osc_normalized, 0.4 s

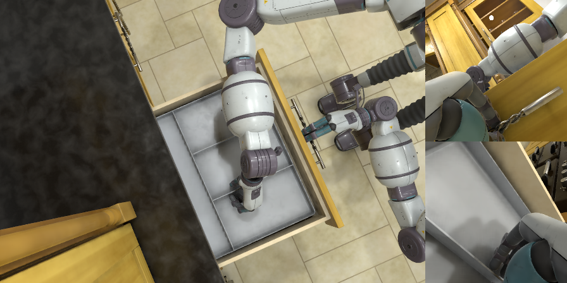R 708 86 771, 39 -26 -88, 10 97 -24, 19, tips 22 38 153, 30 79 154, 6 77 154. L 420 7 788, 87 0 -50, -50 1 -87, 0, tips 22 -52 152, 29 -69 153, 5 -69 153. Camera 772 40 2196, -4 -9 -99, -92 40 0

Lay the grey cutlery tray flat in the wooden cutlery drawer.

[-0.008, -0.012, 0.299, 0.004, 0.009, -0.002, 0.52, -0.001, -0.033, 0.002, 0.009, -0.009, -0.002, 0.000, 0.037, 0.000, 0.000, 0.002, 0.000, 0.000, 0.000, 0.000, 1.00, 0.000, 0.000, 0.000, 0.000, 0.000, 0.000, 0.000, 0.000, 0.000]
